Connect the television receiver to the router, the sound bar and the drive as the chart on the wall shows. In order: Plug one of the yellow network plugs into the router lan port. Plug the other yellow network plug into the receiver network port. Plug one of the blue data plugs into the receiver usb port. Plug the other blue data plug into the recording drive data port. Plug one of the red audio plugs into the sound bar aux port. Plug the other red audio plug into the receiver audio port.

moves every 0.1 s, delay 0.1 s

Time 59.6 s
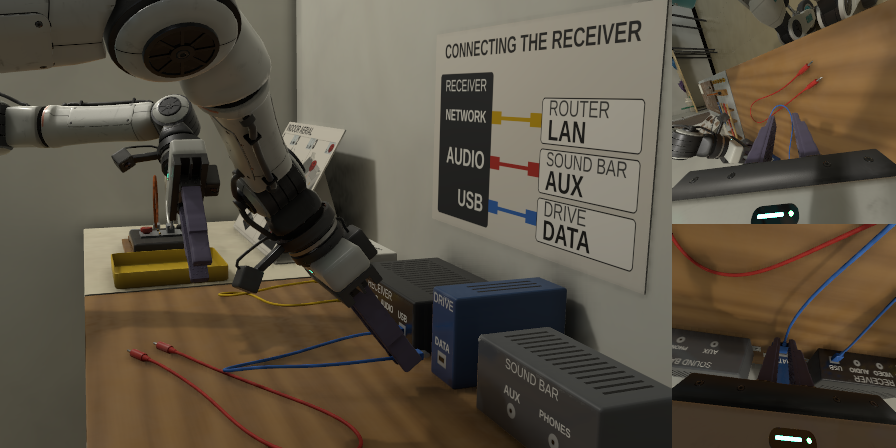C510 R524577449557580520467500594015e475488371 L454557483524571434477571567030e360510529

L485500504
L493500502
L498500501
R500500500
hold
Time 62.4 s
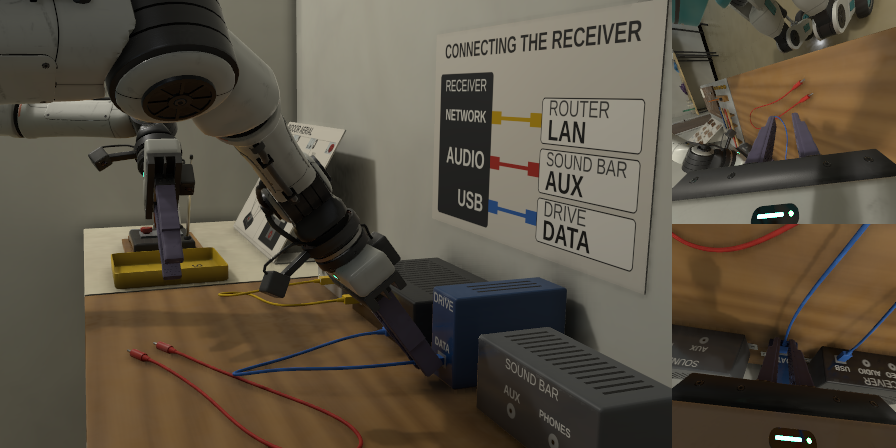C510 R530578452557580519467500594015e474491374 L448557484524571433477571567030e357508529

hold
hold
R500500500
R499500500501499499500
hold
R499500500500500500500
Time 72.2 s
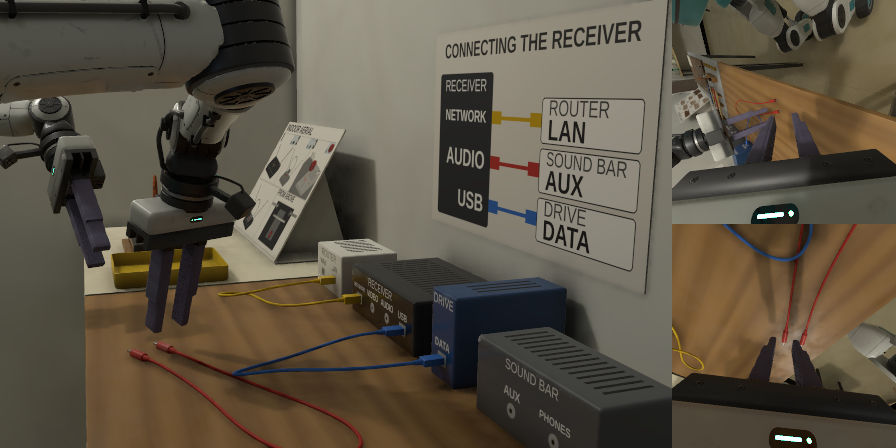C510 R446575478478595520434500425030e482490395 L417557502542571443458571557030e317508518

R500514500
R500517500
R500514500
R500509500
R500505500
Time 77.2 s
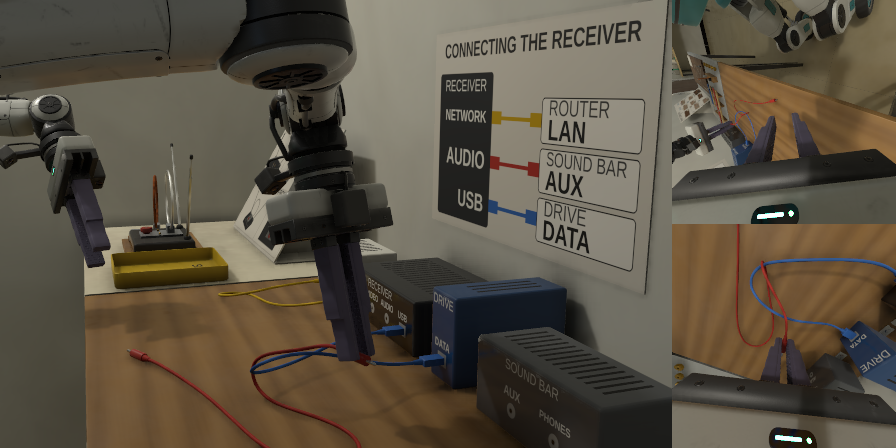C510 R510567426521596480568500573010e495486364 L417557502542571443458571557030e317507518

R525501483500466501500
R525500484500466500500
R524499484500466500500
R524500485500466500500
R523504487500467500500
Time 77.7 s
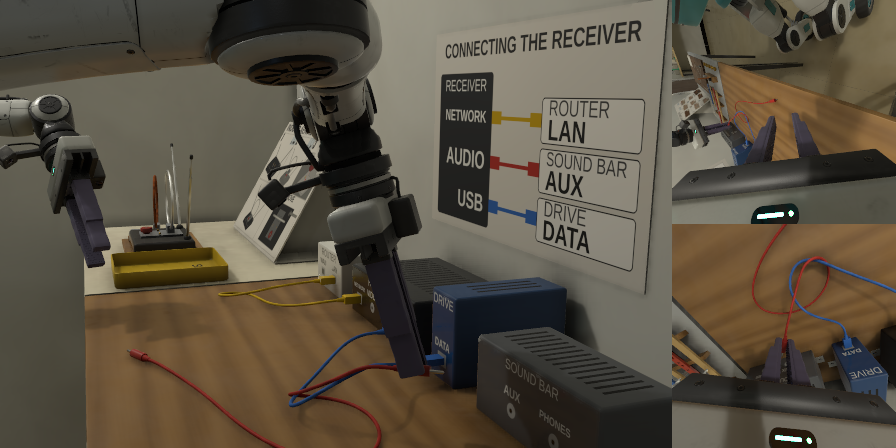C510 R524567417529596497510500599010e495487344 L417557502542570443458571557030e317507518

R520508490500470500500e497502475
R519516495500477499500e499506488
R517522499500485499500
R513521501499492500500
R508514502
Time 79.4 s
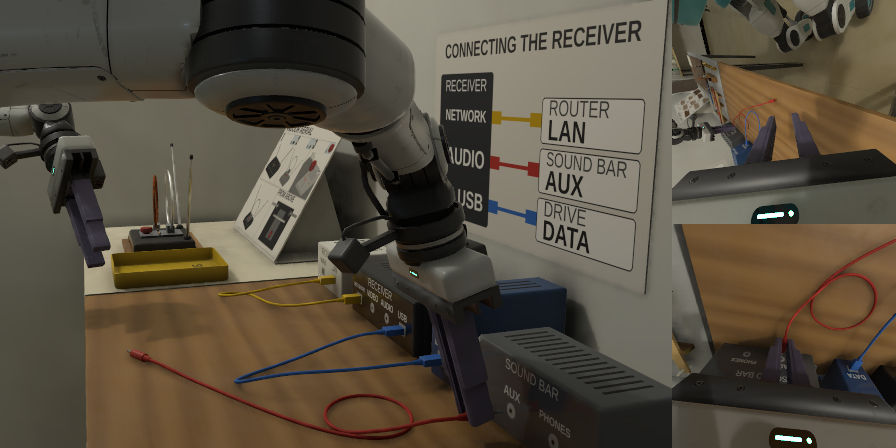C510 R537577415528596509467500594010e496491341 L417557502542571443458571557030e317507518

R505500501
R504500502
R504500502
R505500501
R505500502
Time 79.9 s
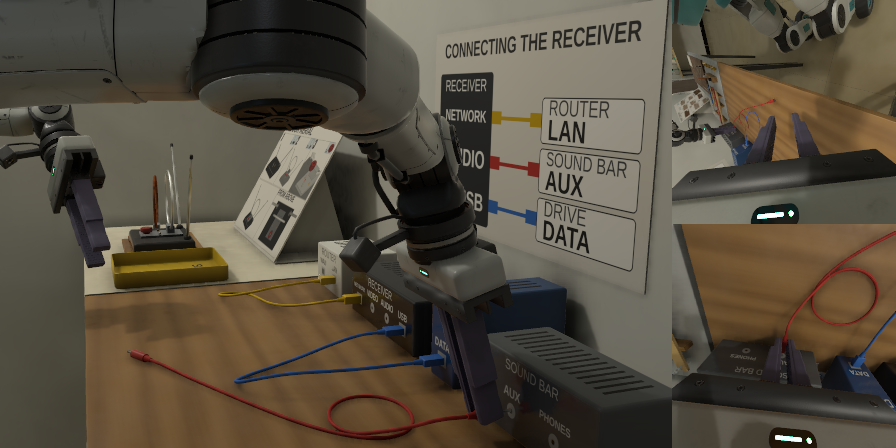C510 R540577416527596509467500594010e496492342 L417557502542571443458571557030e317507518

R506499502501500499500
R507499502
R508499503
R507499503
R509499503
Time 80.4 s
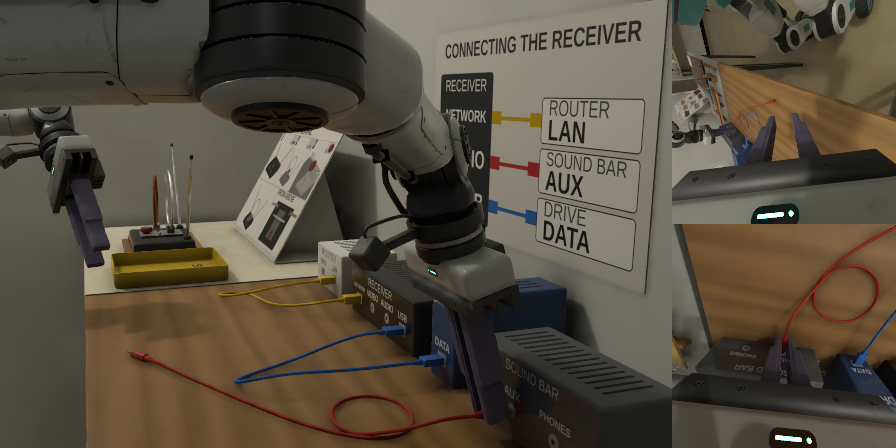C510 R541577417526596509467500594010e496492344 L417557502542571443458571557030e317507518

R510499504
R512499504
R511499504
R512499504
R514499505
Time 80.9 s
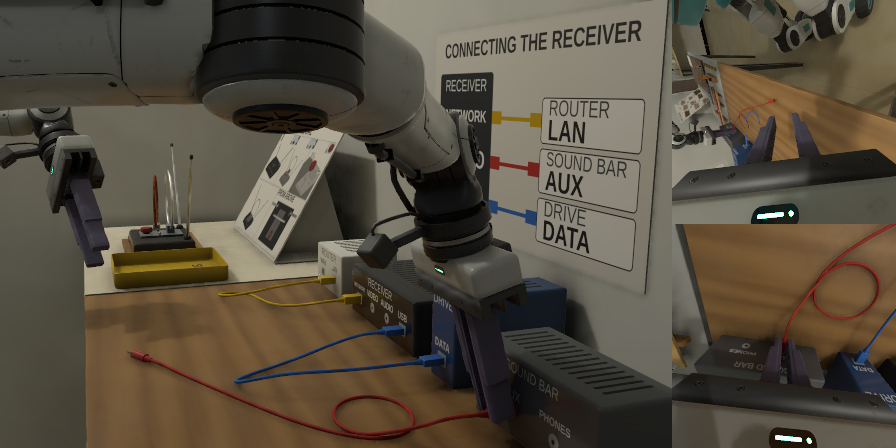C510 R542577417525596508467500594010e496493345 L417557502542571443458571557030e317507518

R501501500500500499500
R501500500501500498500
hold
hold
R502500501
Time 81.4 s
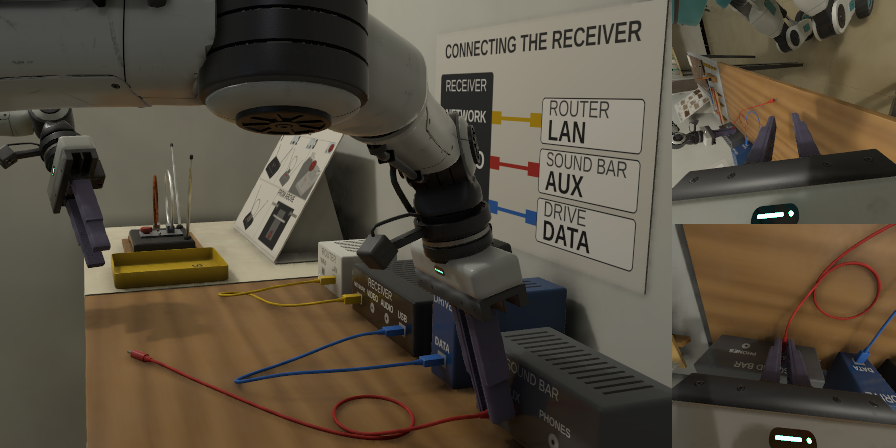C510 R542577417526596509467500594010e496493345 L417557502542571443458571557030e317507518

hold
R502499501501500498500
R500499500
hold
R499499500
hold
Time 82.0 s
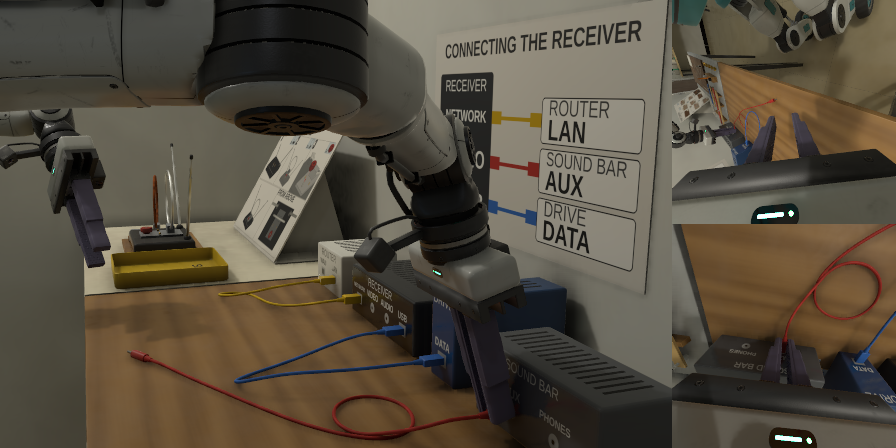C510 R542577417527596510467500594010e496493344 L417557502542571443458571557030e317507518

hold
R499499500500500500520
hold
hold
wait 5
R498495499
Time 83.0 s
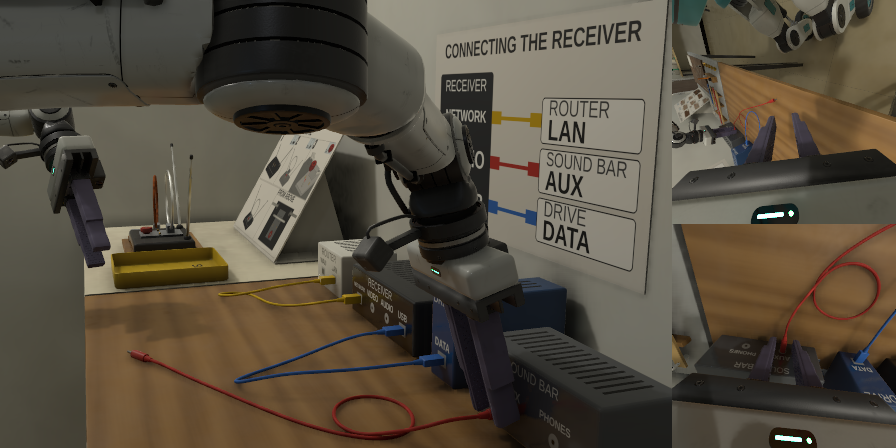C510 R542577417527596510467500594030e496492344 L417557502542571443458571557030e317507518

R495489498
R491481496
R487478494
R483482490
R478489485500500500500
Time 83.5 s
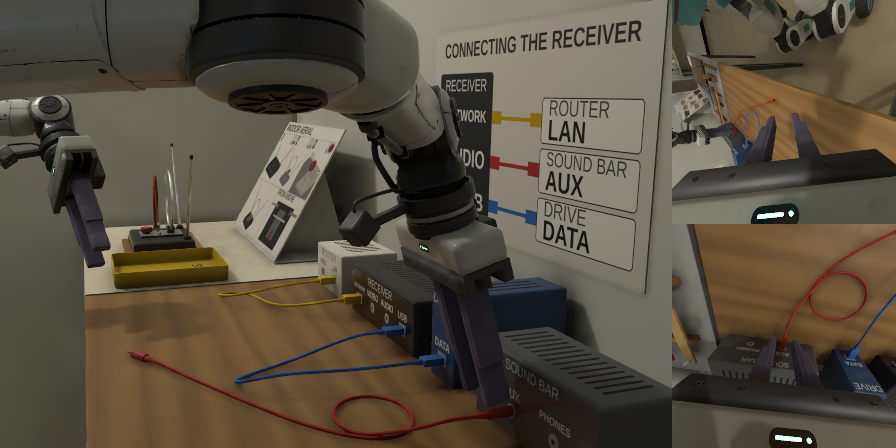C510 R537569415528596510467500594030e495488337 L417557502542571443458571557030e317507518

R470495479
R463499473
R459500469
R457501467e486500464
R460501471
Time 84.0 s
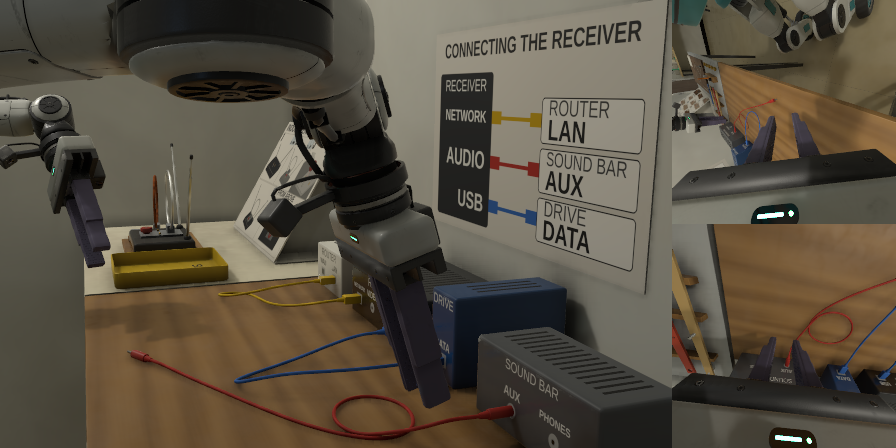C510 R519567401528595510467500594030e489488319 L417557502542570443458571557030e317507518

R467501476
R478501483
R487501490
R494501496
R498500499
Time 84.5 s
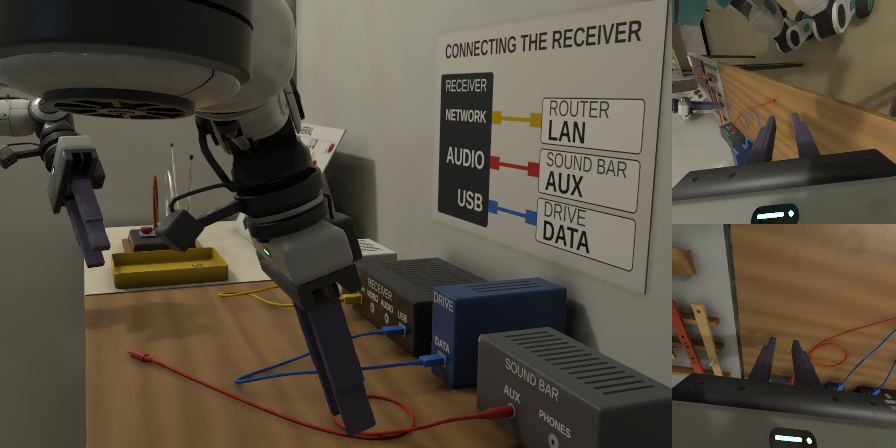C510 R505567392528595510467500594030e485490311 L417557502542571443458571557030e317507518

hold
R500500500
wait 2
B500500505
B500500519
R500500501 B500500537
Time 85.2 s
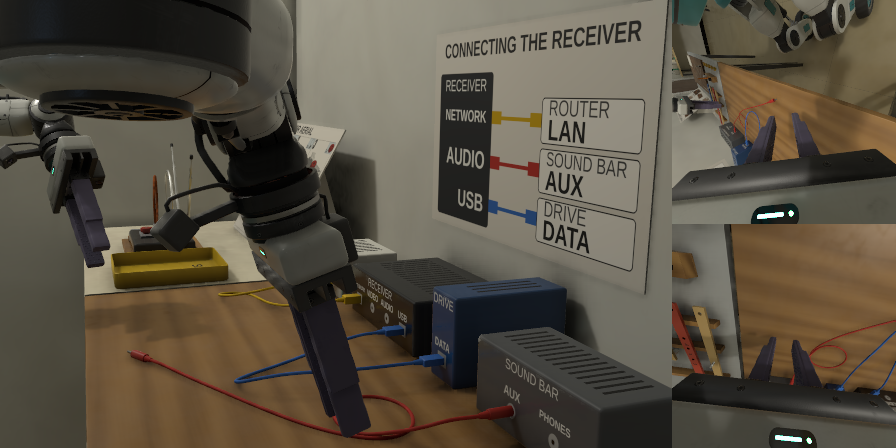C510 R505567393527596510466500594030e487490313 L416557503543571444458571557030e314507517

L499500501 B500500547
B500500545
R500500500 B500500533
hold
R500500499 L501500499
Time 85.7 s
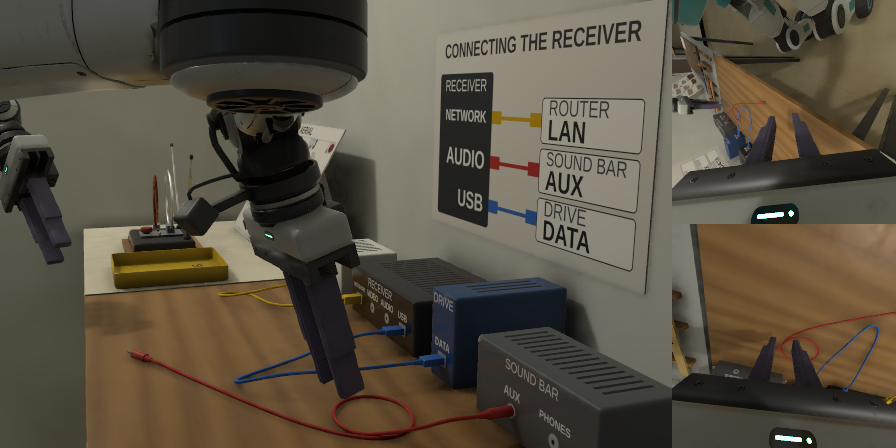C510 R503567412526596514452500588030e496490330 L399557508551571450450571550030e298507508

hold
hold
hold
R499500501500505500500
R497500503500511500500
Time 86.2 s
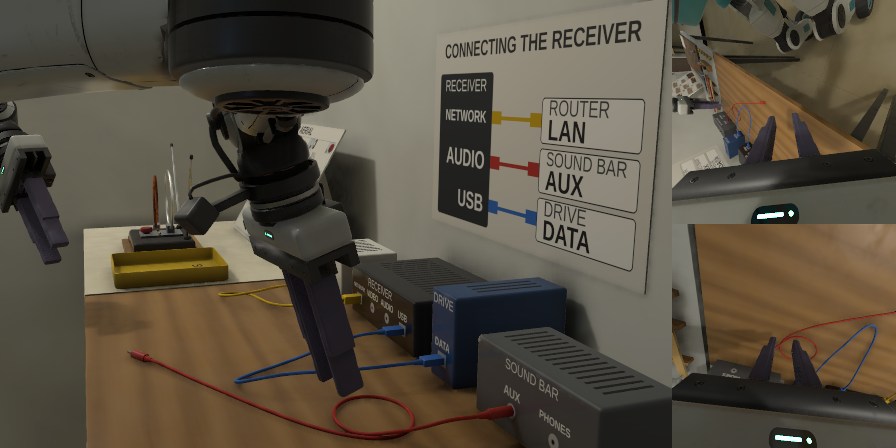C510 R504567412526596514453500588030e496490329 L400557508550571450450571550030e298507509

R493500506500520499500
R490500508500528499500
R487500511500532499500
R484500513500535498500
R482500514500536498500e505493551
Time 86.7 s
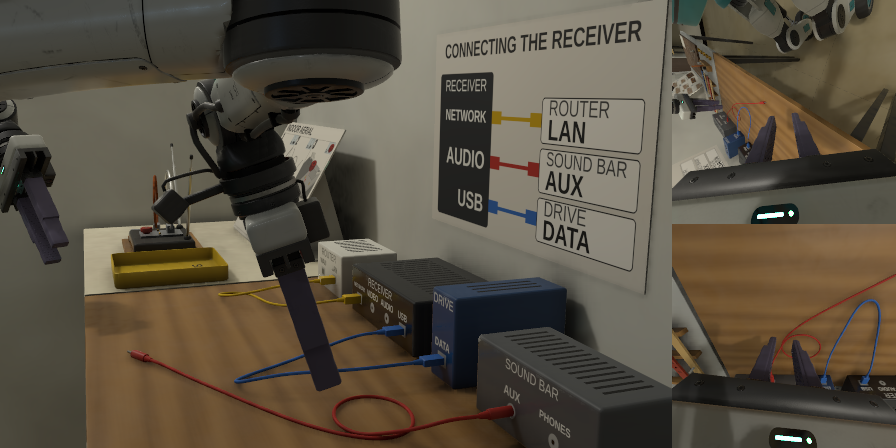C510 R498567416531595500499500600030e501488349 L400557508550571450450571550030e298507509

R482500514500536499500e502494546
R483499514500536499500
R481500514500536499500
R481500514500535499500
R480500514499535499500
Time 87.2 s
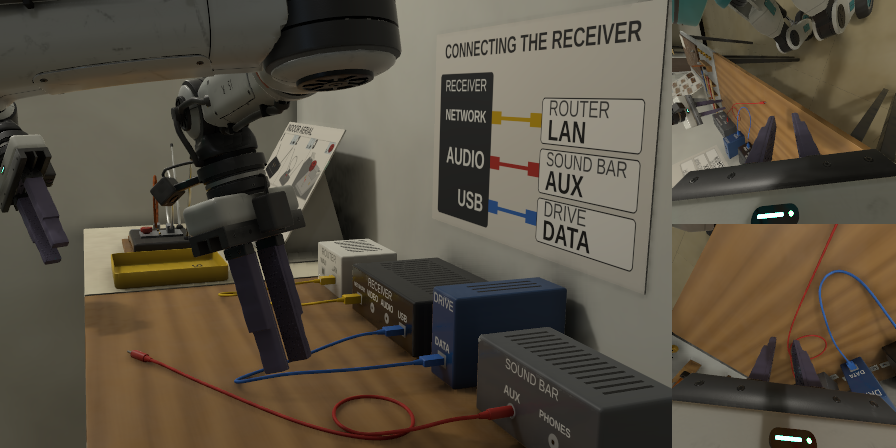C510 R488567424526594479562500578030e500488372 L400557508550571450450571550030e298507509

R480500515499536499500
R480500515499536499500
R480500515500535499500
R479500515500535499500
R479500516499535500500
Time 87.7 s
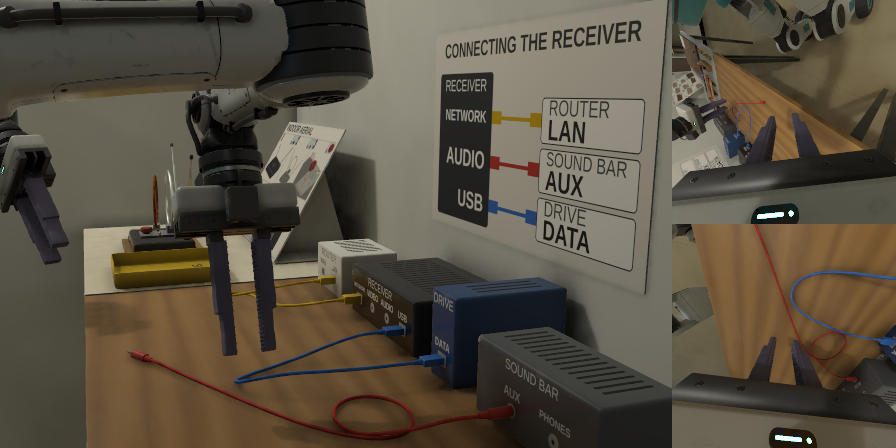C510 R477567432508593465597500522030e497491387 L400557508550571450450571550030e298507508

R479500517499535500500e494501514
R479500517499536500500e495503512
R479499518499536500500e497503506
R479500518500535500500
R479500519500535500500
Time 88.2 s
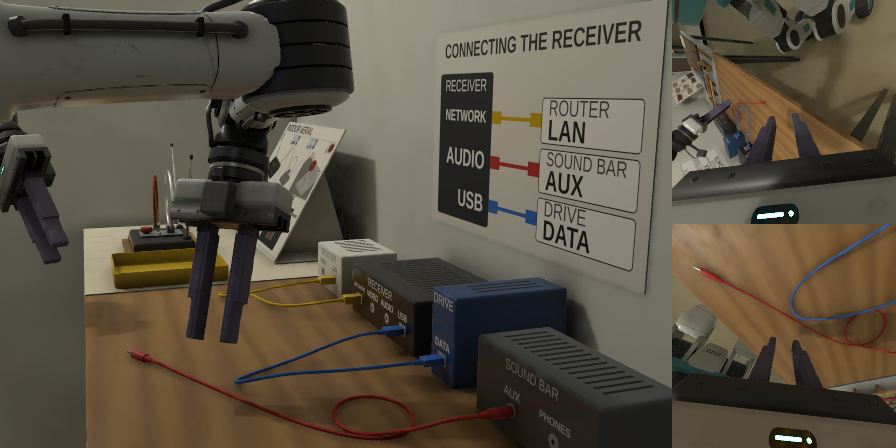C510 R466567441484592466590500456030e494493392 L400557508550571450450571550030e298507508

R479500519499536501500
R479500520499536501500
R480500520500535501500
R480500520500535501500
R481500521500536501500
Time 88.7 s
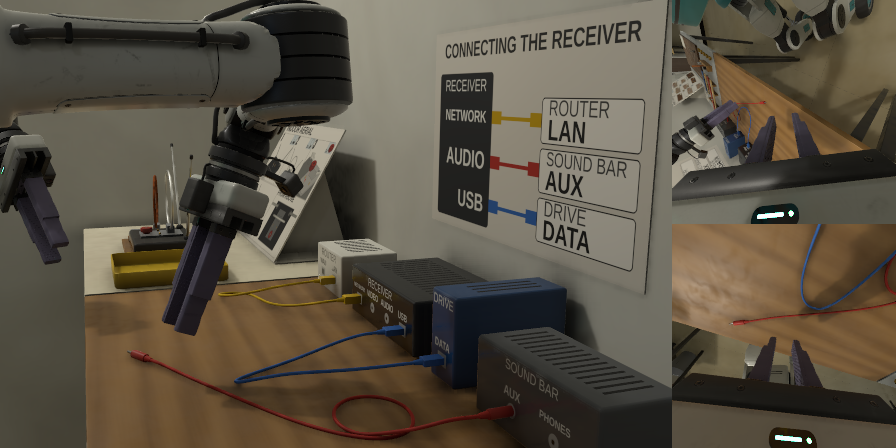C510 R454566452464592483543500410030e495494391 L400557508550571450450571550030e298507508

R482500521500536502500
R482499521500536502500
R482500521500536501500
R484500521501536501500
R486502519501535501500
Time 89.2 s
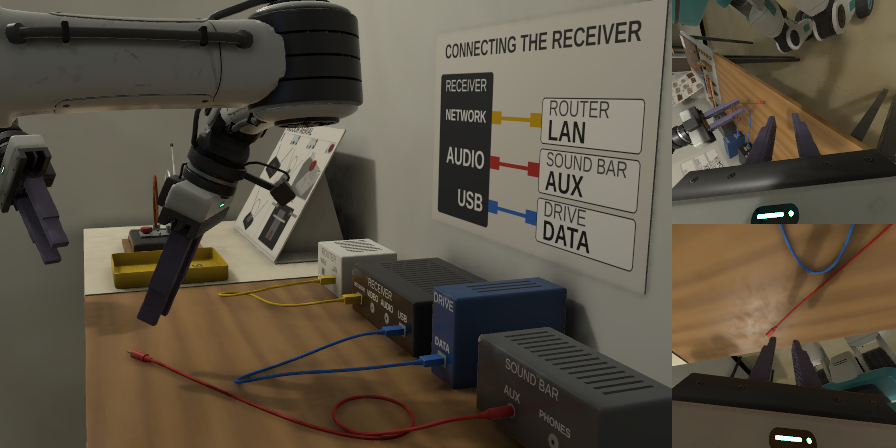C510 R444566464459591509477500403030e497493387 L400557508550571450450571550030e298507508

R489508515501530501500
R492515511500523501500
R495517507500514501500
R498515503500507501500e499501503
R500509500e500499500
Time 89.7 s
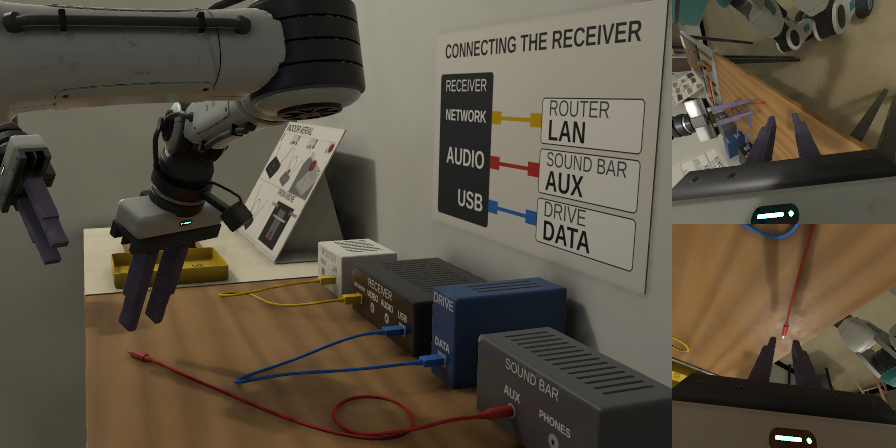C510 R440573470466590526439500421030e496493388 L400557508550571450450571550030e298507508

Re500501500
hold
hold
hold
hold
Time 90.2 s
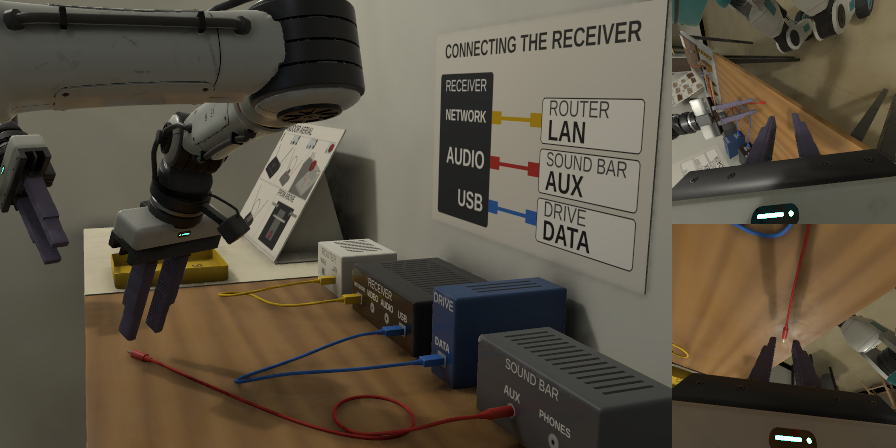C510 R440574470466590527438500422030e496493388 L400557508550571450450571550030e298507508

R500504500
R500508500
R500514500
R500518500501500499500
R500515500
R500509500
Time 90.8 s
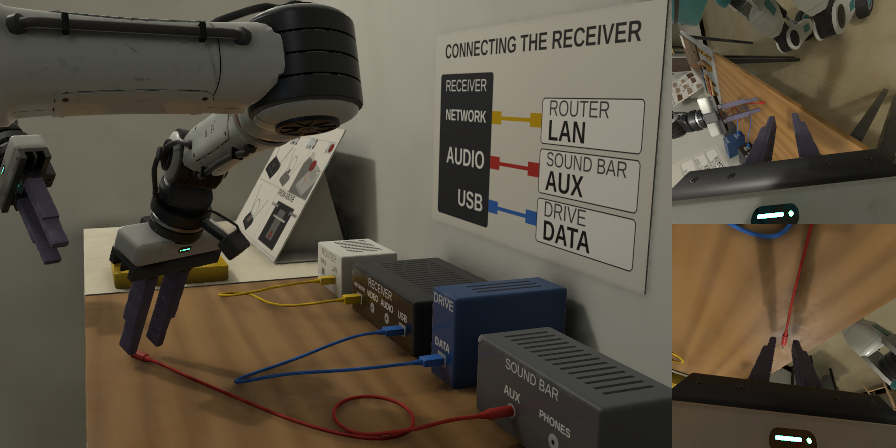C510 R440580470466590527438500422030e496496388 L400557508550571450450571550030e298507508

R500505500
hold
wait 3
R500500500500500500470
hold
hold
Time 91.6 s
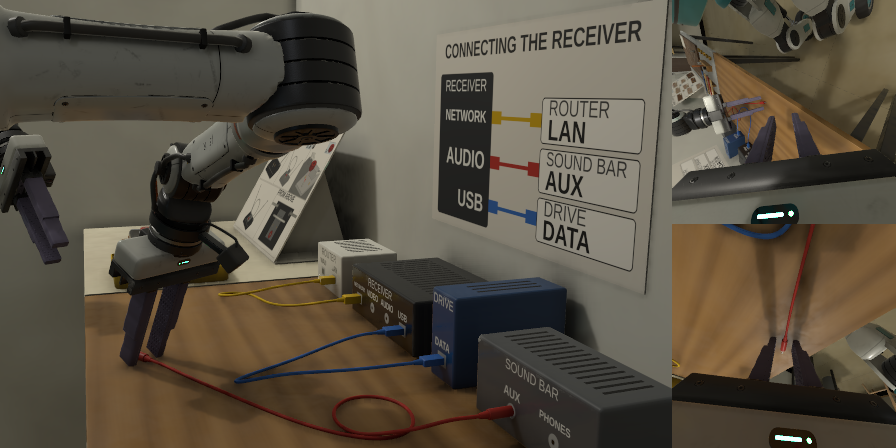C510 R440582470466590527438501422030e496497389 L400557508550571450450571550030e298507508

hold
hold
hold
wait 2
R500495500
R500488500
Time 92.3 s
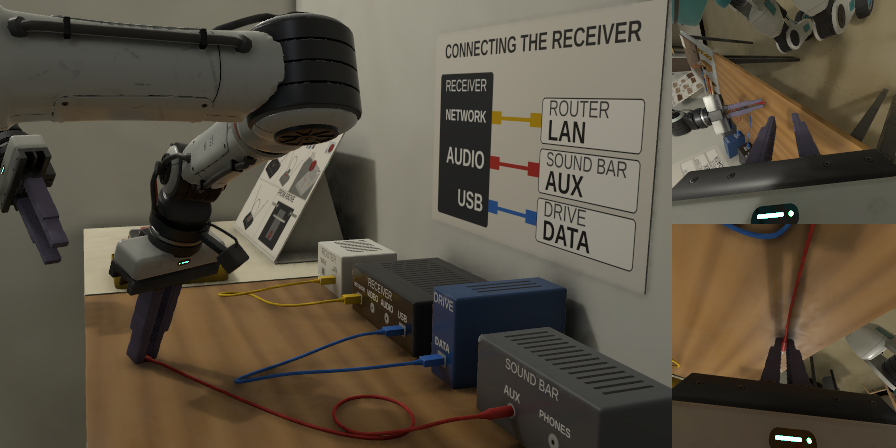C510 R440582470466590527438501422010e496497389 L400557508550571450450571550030e298507508

R501476500500499500500
R502469500499495501500
R504470500499487501500
R506477499498480501500
R510487499497473501500
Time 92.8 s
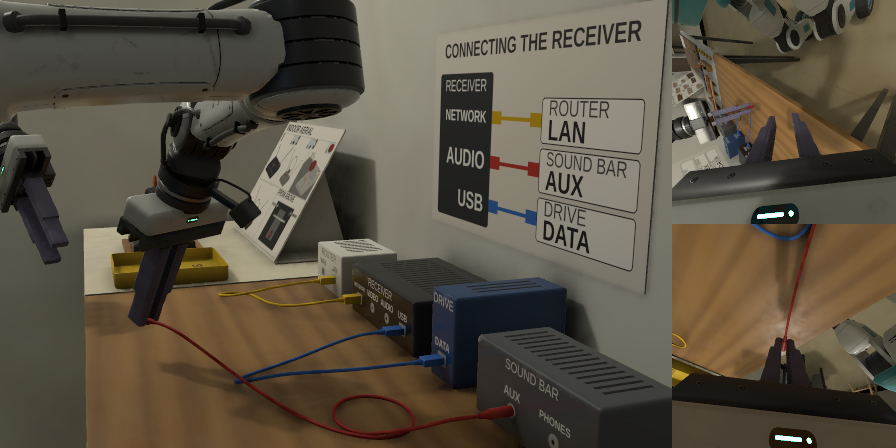C510 R442568470461590520452499412010e496492388 L400557508550571450450571550030e298507508

R513495499497468501500
R515499500497466501500
R517500500497465500500
R518500499497465500500
R519501499497466499500
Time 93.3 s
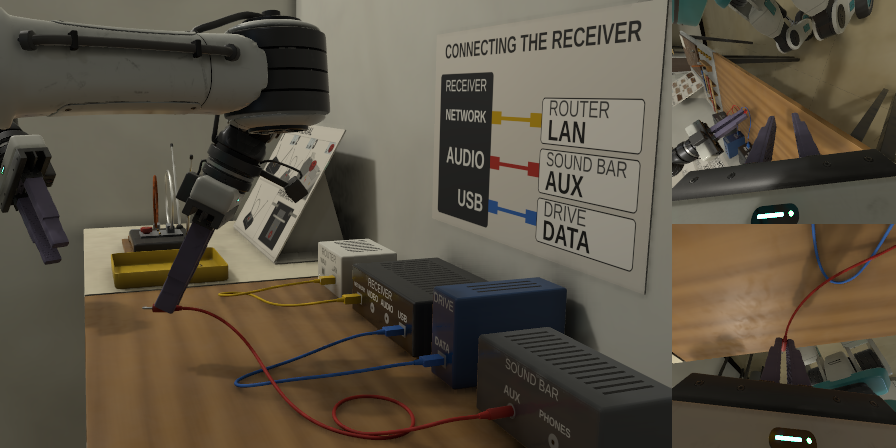C510 R450566469457589487514493401010e487497404 L400557508550571450450571550030e298507508

R520500500497466498500
R522500500497466497500
R523501501498466497500
R523501502498466497500
R524501502498465496500
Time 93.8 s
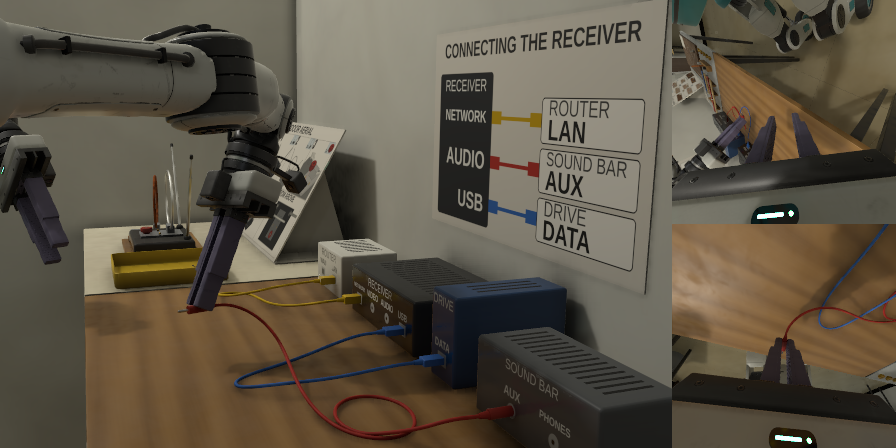C510 R461566470476589461569488429010e469497422 L400557508550571450450571550030e298507508

R524500503499465495500
R525500504499465495500
R526500505499465496500
R525500506500465496500
R525500507500466496500
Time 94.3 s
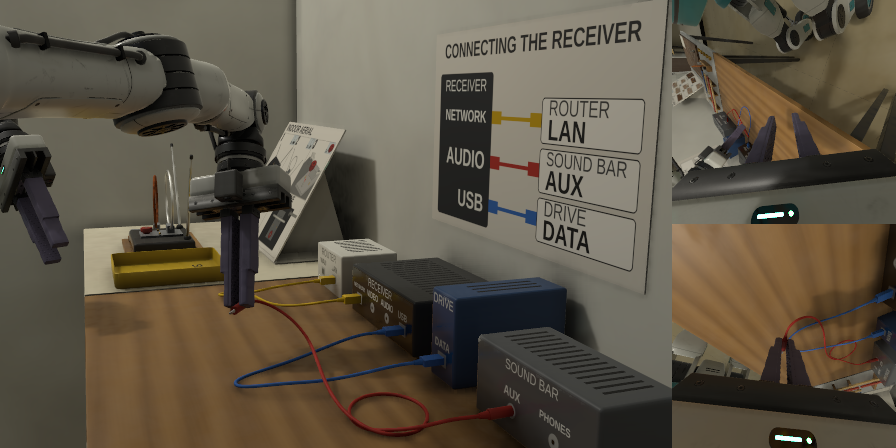C510 R474566471511588454597481486010e458497428 L400557508550571450450571550030e298507508

R524500507500466496500
R523500507501466497500
R522500508502466497500
R522500509502467497500
R521500510502467498500
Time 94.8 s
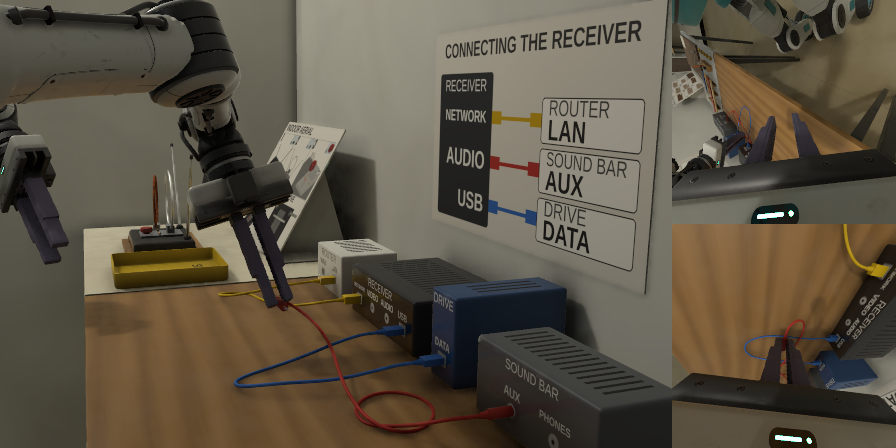C510 R486566476542587474584474547010e469489422 L400557508550571450450571550030e298507508

R520500509502466498500
R519499509502466498500
R518499510503467498500
R518500511503467499500e524487471
R517500511503466500500
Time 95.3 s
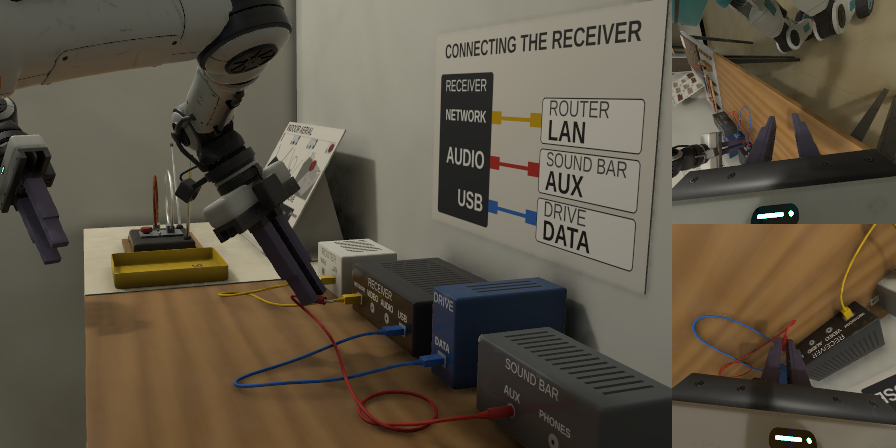C510 R497566481551585509539468587010e482481408 L400557508550570450450571550030e298507508

R516500510503466500500
R515501509504467500500
R514504509504468500500
R514509509503470500500
R514519508502477500500
